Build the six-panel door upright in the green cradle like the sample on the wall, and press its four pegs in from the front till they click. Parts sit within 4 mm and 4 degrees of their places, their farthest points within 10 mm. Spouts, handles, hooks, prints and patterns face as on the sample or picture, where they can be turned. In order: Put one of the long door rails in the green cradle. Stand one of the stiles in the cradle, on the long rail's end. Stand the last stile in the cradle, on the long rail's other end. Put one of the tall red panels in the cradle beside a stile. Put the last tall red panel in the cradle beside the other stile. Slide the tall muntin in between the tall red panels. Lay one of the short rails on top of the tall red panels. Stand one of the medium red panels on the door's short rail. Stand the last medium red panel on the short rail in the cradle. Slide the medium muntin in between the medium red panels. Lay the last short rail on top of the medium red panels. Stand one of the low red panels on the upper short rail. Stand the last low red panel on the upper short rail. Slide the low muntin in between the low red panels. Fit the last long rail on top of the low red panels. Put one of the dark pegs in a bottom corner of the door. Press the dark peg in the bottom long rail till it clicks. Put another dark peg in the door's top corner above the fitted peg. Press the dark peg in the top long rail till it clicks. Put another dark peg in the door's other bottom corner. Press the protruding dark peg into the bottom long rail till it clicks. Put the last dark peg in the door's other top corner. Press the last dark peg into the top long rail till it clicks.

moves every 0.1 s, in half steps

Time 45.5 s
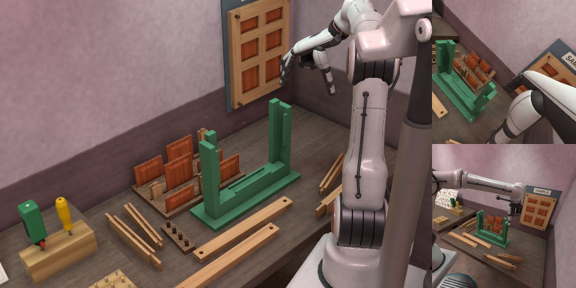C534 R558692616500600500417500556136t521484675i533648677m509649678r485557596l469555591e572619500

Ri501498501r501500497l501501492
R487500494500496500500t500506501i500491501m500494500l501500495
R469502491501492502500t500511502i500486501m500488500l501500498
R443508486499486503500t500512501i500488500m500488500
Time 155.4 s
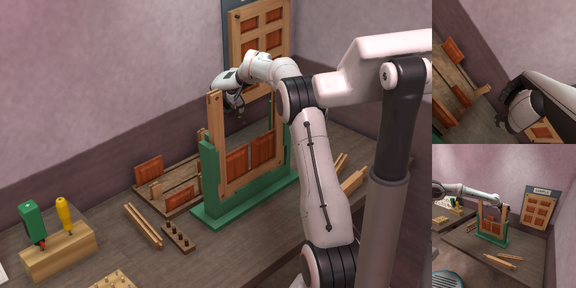C534 R498722633515594532424490565036t521538676i533595678m508595678r486557594l469555585e535639497

R419536557508506527500
R427538550504506533500
R435540543499506537500
R450540537497504536500
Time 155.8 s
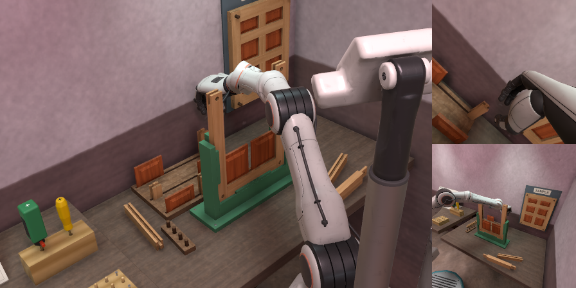C534 R479731646494594533433472568036t521538676i533595678m508595678r486557594l469555585e531652508

R462540530497504536500
R478534520496504529500
R491526510499502520500
R497516503500502511500
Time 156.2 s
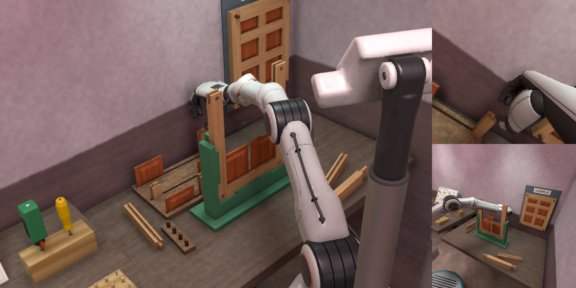C534 R473739651476592530441462571036t521538676i533595678m508595678r486557594l469555585e531662514

R500508500
R499504498
Rm501501500
hold
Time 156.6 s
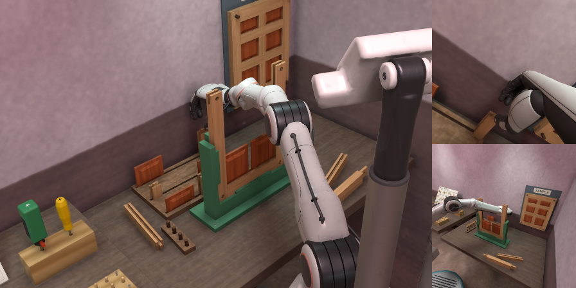C534 R472741651474592530442460571036t521538676i533595678m509595678r486557594l469555585e531663514

hold
hold
R500512496500498500500
R500528496
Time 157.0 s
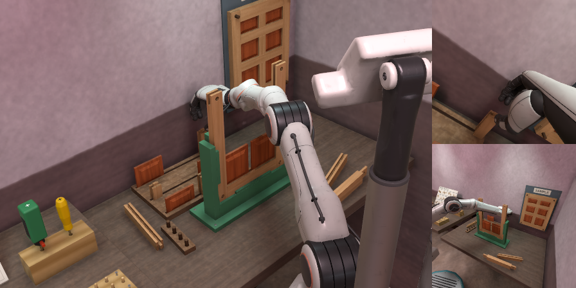C534 R472743651474592530442460571036t521538676i533595678m509595678r486557594l469555585e531663515

R501544497
R499548498
R501550497
R501546497
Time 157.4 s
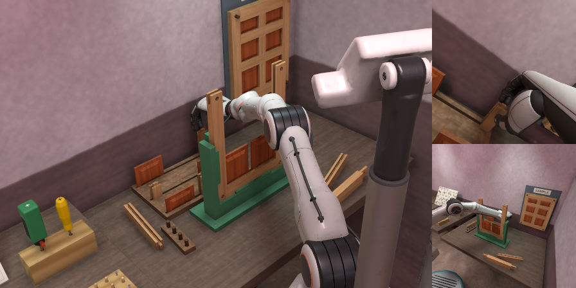C534 R473753651474592530442460571036t521538676i533595678m509595678r486557594l469555585e531668517

R501538497m499500500
R499522498
R499508498
hold
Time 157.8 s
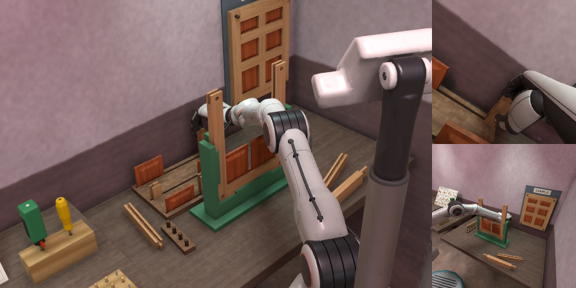C534 R472758651474592530442460571036t521538676i533595678m508595678r486557594l469555585e530671518

Rm501501500
hold
R500496496t501510500i497493500m497501500
R500496496499498498500t502514500m496492501
Rt501512500i497493500
Rt501511500i498493500
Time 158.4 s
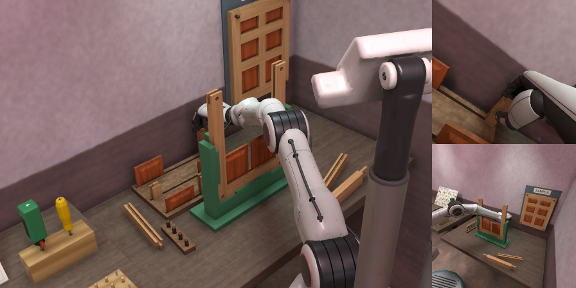C534 R472758651474592530441461571023t522546677i531591679m505591680r486557594l469555585e530671518

Rt501516498
Rt502522495i499493500
Rt502524493i500491499
Rt500520494
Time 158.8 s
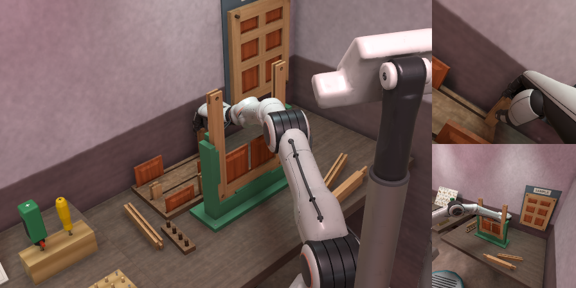C534 R473758651475592529441461571022t522549678i530592681m505592681r486557594l469555585e530671518

Rt499517495
hold
hold
R500488500
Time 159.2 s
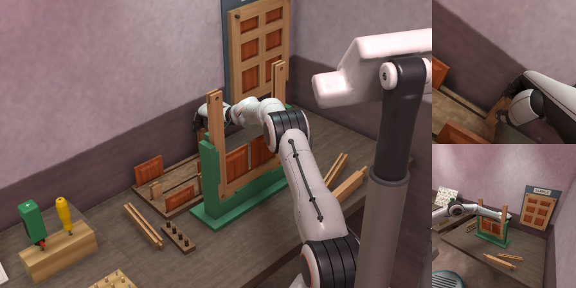C534 R473758651475592529441461571022t522549678i530592681m505592681r486557594l469555585e530671518

R500474500
R501464497499500498500
R503458492496500495500
R507438480497498486500
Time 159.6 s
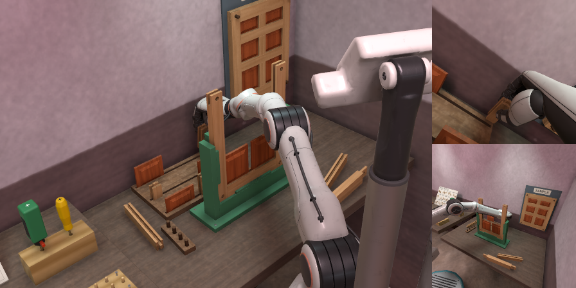C534 R473751650477594527440465571020t520550678i530590681m505592681r486557594l469555585e530668517

R512412470500498478500
R519396460501496476500
R525400454499494477500
R531404453496494478500
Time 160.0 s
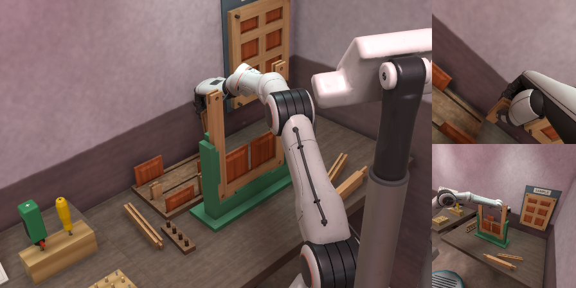C534 R478730642492596528432474569020t520550678i530591681m505592681r486557594l469555585e531652508

R538410453493494483500
R551414450489492489500
R558424445487492494500
R561432435487494499500
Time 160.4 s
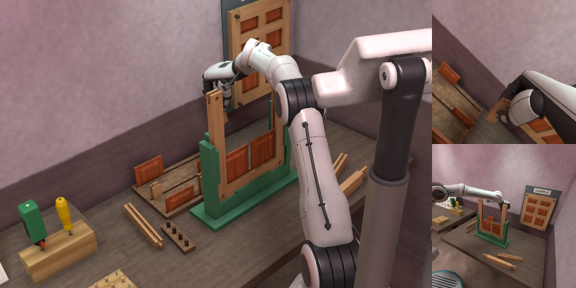C534 R489713631497598521428483567020t520550678i530591681m505592681r486557594l469555585e535640499

R556440424488496503500
R551448416491498504500
R545454407493500503500
R545462405493502503500
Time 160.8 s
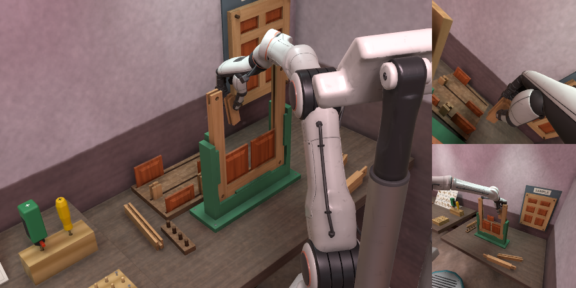C534 R500703612494598517428484567020t520550678i530591681m505592681r486557594l469555585e541627484

R546468403493504503500
R546478409491504506500
R543486419491504506500
R535494441491504504500
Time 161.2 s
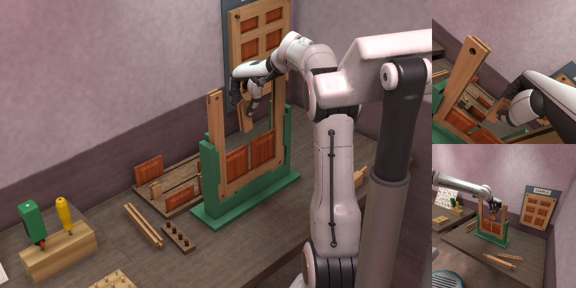C534 R508699596491599514431483570020t520550678i530591681m505592681r486557594l469555585e545619466

R521498462493502503500
R513502478
R506500489
hold
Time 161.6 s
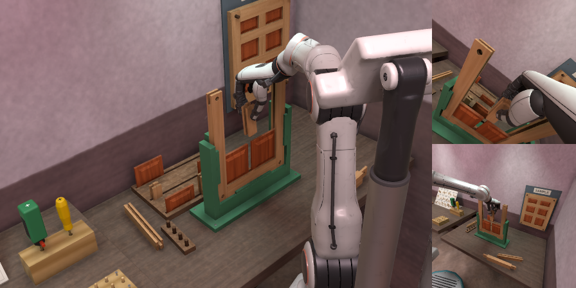C534 R512699590490599512432484571020t520550678i530591681m505592681r486557594l469555585e546617462

hold
R499500498498502501500
hold
R499498498500500500500
R501498497
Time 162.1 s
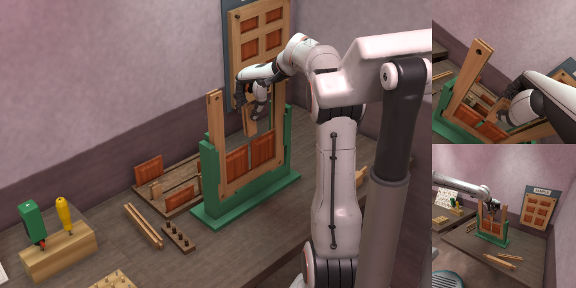C534 R512699590489599511432485572020t520550678i530591681m505592681r486557594l469555585e546617462

R500502496501502502500
R502508493502506506500
R502510493504506505500
R499510492504506505500
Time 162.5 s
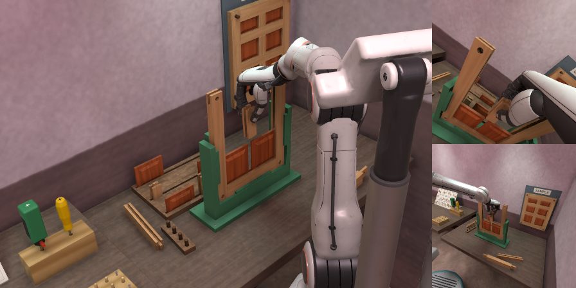C534 R512701589487598513435482574020t520550678i530591681m505592681r486557594l469555585e546617460

R500510494502506506500
R502512493502506506500
R500518496501504504500
R500522496
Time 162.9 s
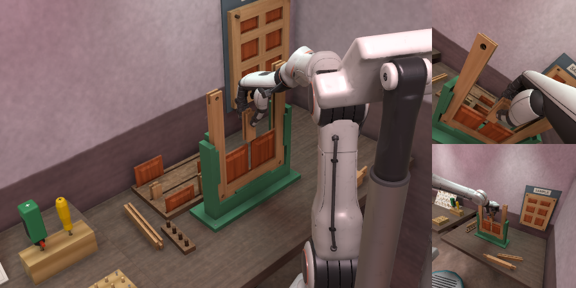C534 R512703589484598515438479576020t520550678i530591681m505592681r486557594l469555585e546616459

R499524498
R499518498
R499510498
hold
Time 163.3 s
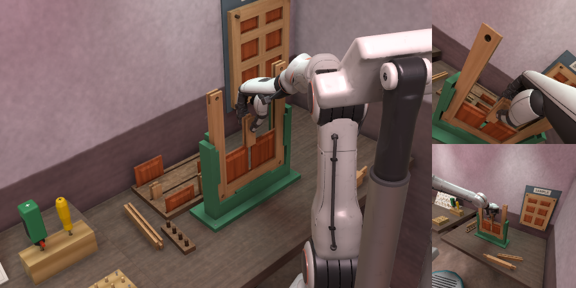C534 R512708588484598515439479576020t520550678i530591681m505592681r486557594l469555585e546617460

hold
hold
R499516498
R499538498
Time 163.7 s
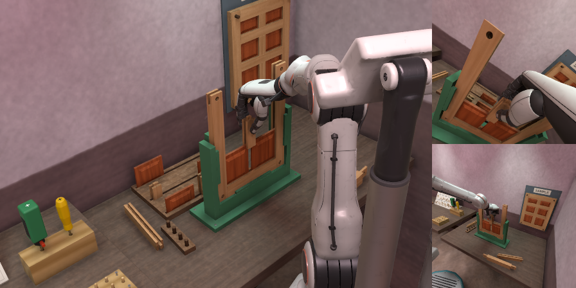C534 R512711588484598515439479576020t520550678i530591681m505592681r486557594l469555585e546617460

R499558498
R502566499
R501568497
R499564498
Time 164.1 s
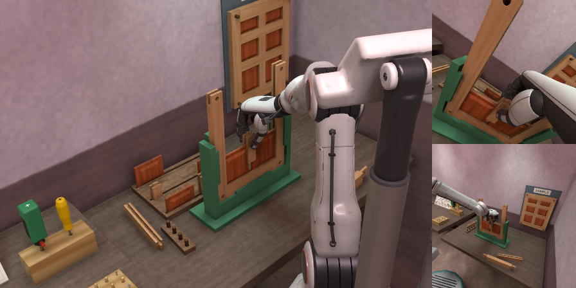C534 R512725588484598514439479576020t520550678i530591681m505592681r486557594l469555585e546619466

R499552498
R501536497
R501522497
R501516497
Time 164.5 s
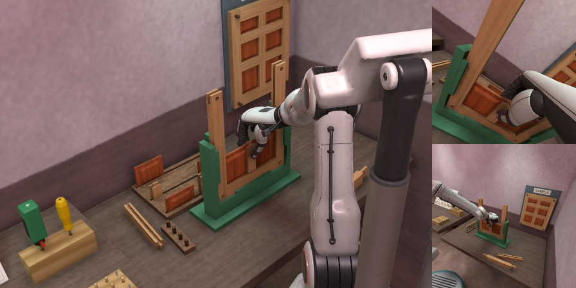C534 R512733588484598515439479576020t520550678i530591681m505592681r486557594l469555585e546620470

R501510497
hold
hold
R499502498
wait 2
Rt499501499i500495499m500497499
Rt499500500i500499500m500499500
Rt500499500i500501500m500501500
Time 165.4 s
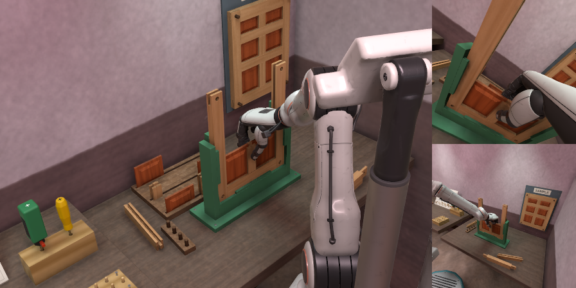C534 R512734588484598515439479576022t520549678i530591681m505592681r486557594l469555585e546621471

Rt500499500i499502500m500502500
Rt501499500i499502500m500503500
Rt500498500i499503500m500503500
Rt501491499i501504498m501506498
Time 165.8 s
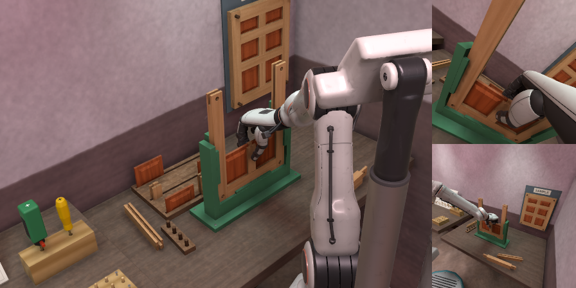C534 R512734588484598515439479576026t520548678i529594681m505595681r486557594l469555585e546621471

Rt501487499i503506498m503509498
Rt501484499i503509498m503512498
Rt501490499i503506499m503507499
Rm502501499
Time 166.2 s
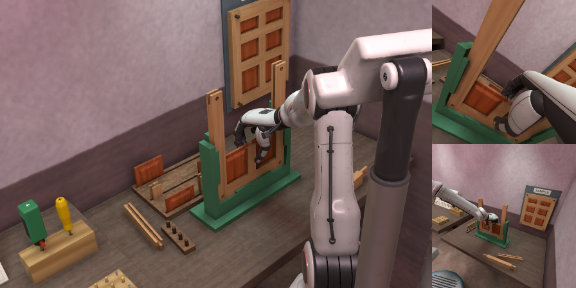C534 R512734588484598515439479576051t521532677i533602679m508607678r486557594l469555585e546621471

Rt500499500m501497500
Rm500496500
R501496497m500497500
hold
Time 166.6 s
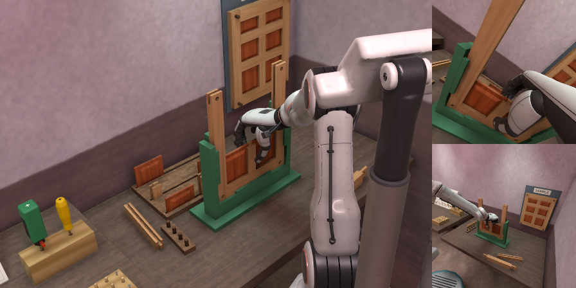C534 R512734588484598515439479576051t521531677i534602678m509603678r486557594l469555585e546621471

hold
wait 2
R499488498
R499470498
R499448498500498500500
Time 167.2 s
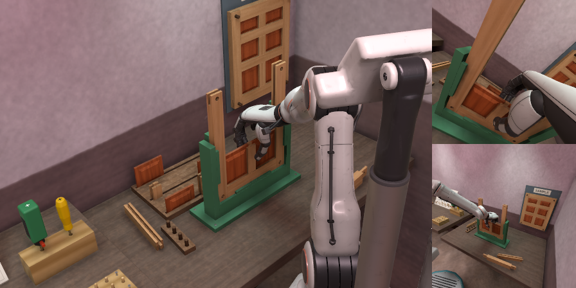C534 R512730588484598515439479576051t521531677i534602678m509602678r486557594l469555585e546620469

R499436498499494498500
R487434501496486495500
R472442505491474493500
R456454509488468492500
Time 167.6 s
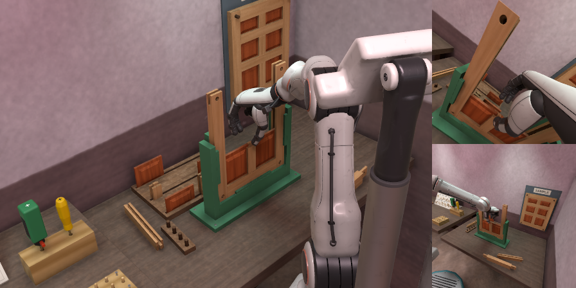C534 R508716589486599509428484567051t521531677i534602678m509602678r486557594l469555585e546619468

R445460513487466490500
R434468513487468488500
R425474512487468488500
R414480510489468487500
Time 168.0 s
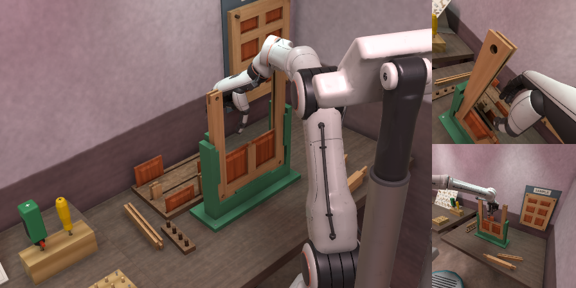C534 R495710591494600498414496550050t521531677i534602678m509602678r486557594l469555585e541625480

R407486504490470487500
R403490493492468486500
R398496482494468485500
R400506468497468486500
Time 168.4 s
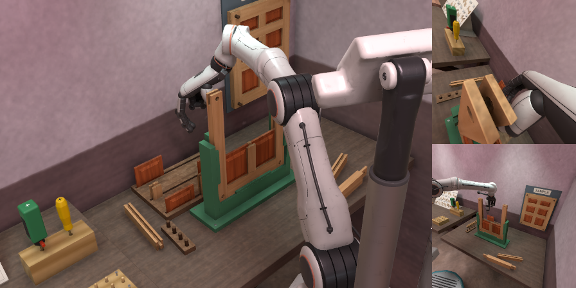C534 R472709589509599491404511525050t521531677i534602678m509602678r486557594l469555585e531635492

R402518457497468488500
R409530450501468491500
R418540448500470496500
R424548448499470498500
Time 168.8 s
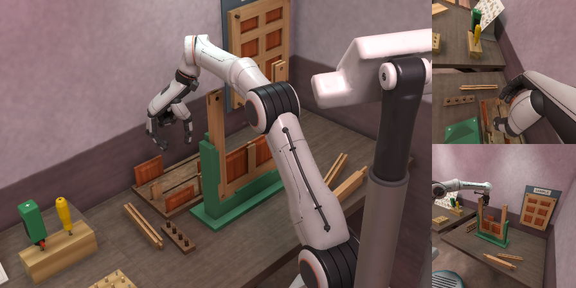C534 R454715580517598494402518503050t521531677i534602678m509602678r486557594l469555585e519640494

R431558450500468500500
R435564450501468502500
R438568451500470504500
R445572453498472507500
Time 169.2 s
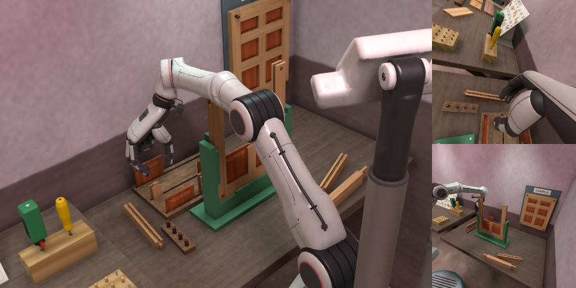C534 R438731568518598499404517477050t521531677i534602678m509602678r486557594l469555585e511645494

R450578455498470511500
R455584457497470514500
R462586463497472514500
R471588469498474516500
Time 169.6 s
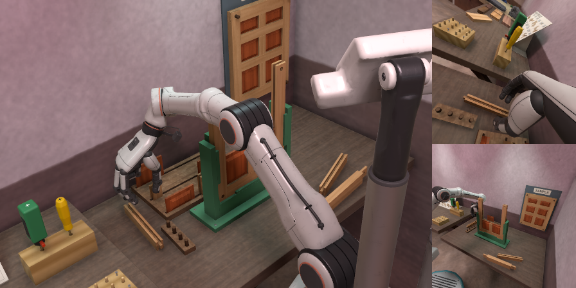C534 R429748560511599500410510458050t521531677i534602678m509602678r486557594l469555585e505652497

R480586476498476518500
R487574484500480515500
R495550493499488509500
R501526497500494504500
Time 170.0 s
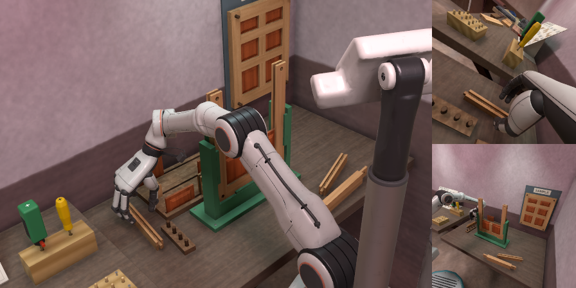C534 R424764556502600500417501445050t521531677i534602678m509602678r486557594l469555585e502659500

R502510499
R502504499
hold
hold
hold
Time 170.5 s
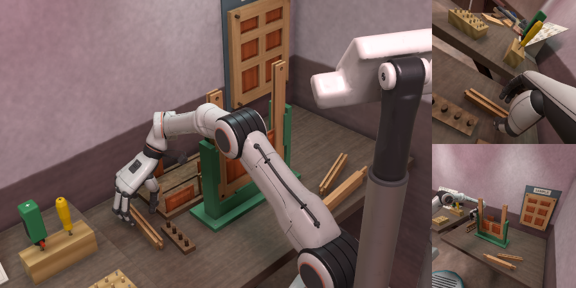C534 R425766556501600500417501444050t521531677i534602678m509602678r486557594l469555585e502660501

R502508499499500503500t500505500i500494500m500495500
R502522499
R502534499t500505500i500494500m500495500
R501536497t500505500i500495500m500495500
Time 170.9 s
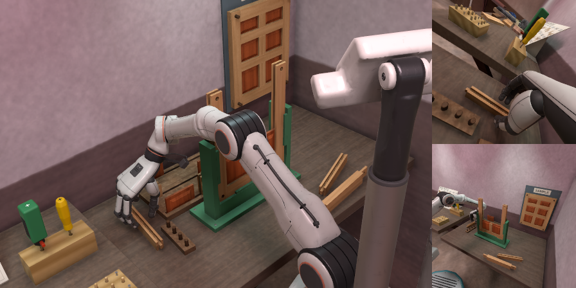C534 R425771557500600499417499444040t521536677i534597678m509597678r486557594l469555585e502663502

R501530497t500504500i500496500m500495500
R501518497t500504499i500497499m500498499
Rt501514497i499492498m500494498r500501497l501501497
R501500497t500501500i500499500m500499500r500501500l501500500
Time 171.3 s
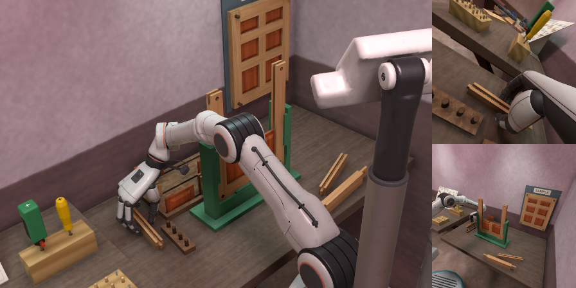C534 R425775556500600499417499444031t522540676i534592678m509593677r486557594l469555585e501665503

Ri500502501m500500501r500500501
Rt499494501
Rt501509501i497493500m497492501
Rt503523496i497484495m497485493
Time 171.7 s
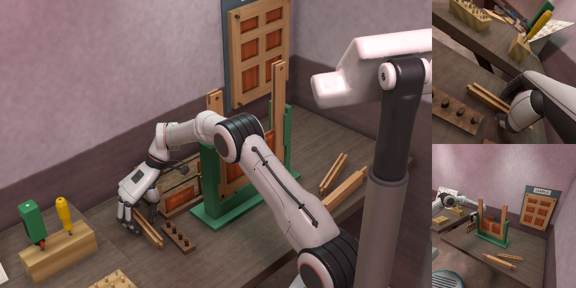C534 R425775556500600499417499444027t521542677i533591678m508591678r486557594l470555585e501665503

R500498500t503524495i497484495m498485493
Rt504531491i498484495m499485493
Rt504534488i498485494m500485492
Ri499484494
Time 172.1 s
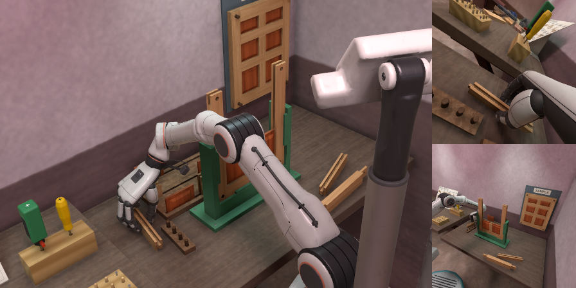C534 R425775556500600499417499444018t522547678i530586677m504585676r486557594l470555585e501665503

hold
Rm502486493
Rt503533488
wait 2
R501482497
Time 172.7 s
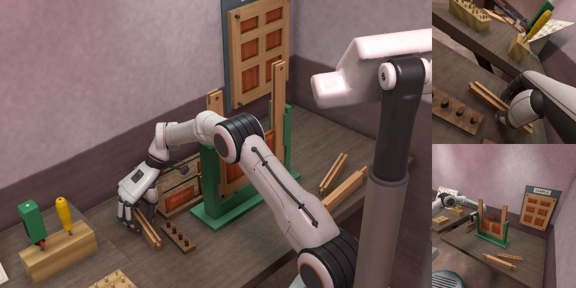C534 R425775556500600499417499444017t523547678i531587677m505585676r486557594l470555585e501665503

R502464499500502500500
R505438502500508496500
R509420507501514491500
R513404512501520487500
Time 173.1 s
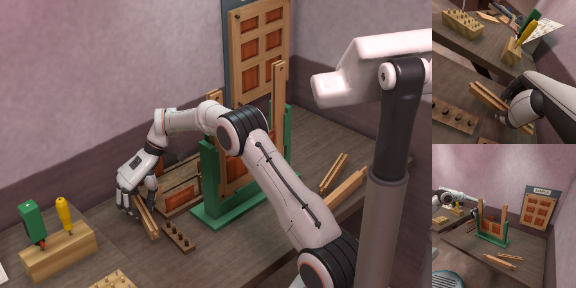C534 R426761558504600500413503450017t524547678i531587677m505584675r486557594l470555585e503658500

R520398518501524487500
R528394523501526487500
R534398526500526489500
R537400529499526492500
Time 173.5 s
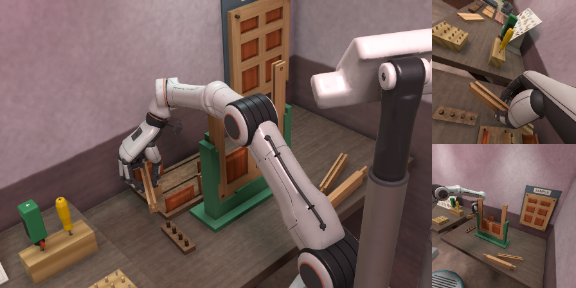C534 R433739563513599498406511469017t524547678i531587677m505584675r486557594l470555585e508648495

R543402533500526494500
R550406534499526496500
R552408533497528499500
R554410535497528499500
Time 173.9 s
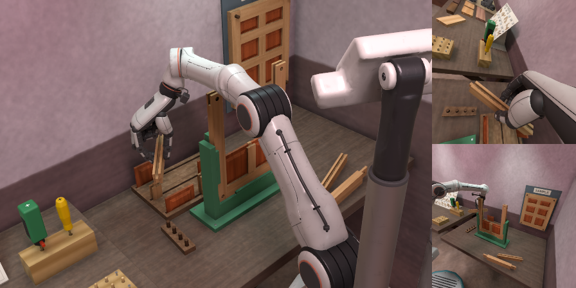C534 R442721570514599494402513486017t524547678i531587677m505584675r486557594l470555585e515642493

R554410535498528501500
R557410536498528501500
R561412534497528503500
R563414534499530503500
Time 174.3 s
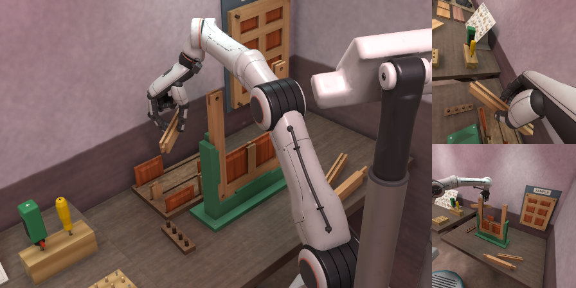C534 R454701578510599490401511508017t524547678i531587677m505584675r486557594l470555585e522637492

R562416532499530503500
R562416532499530503500
R566414532500530504500
R570416531500530504500
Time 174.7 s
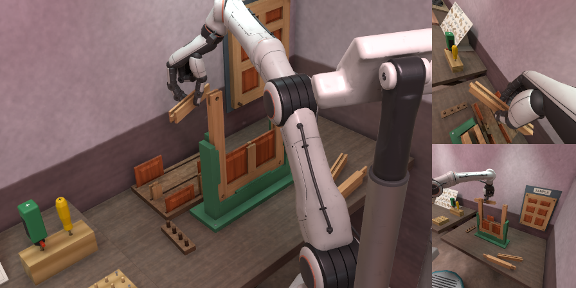C534 R470680586503599487406507533017t524547678i531587677m505584675r486557594l470555585e529635491

R573420527501530502500
R578422523501530502500
R578428519500528500500
R588436515501528497500
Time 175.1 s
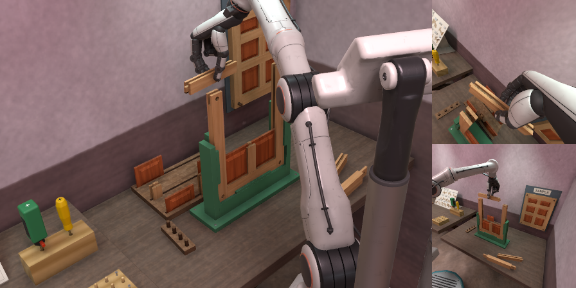C534 R484666592499599486415506552017t524547678i531587677m505584675r486557594l470555585e535633491

R593448507502526495500
R595464497503522490500
R591482490501516487500
R567496489501510487500
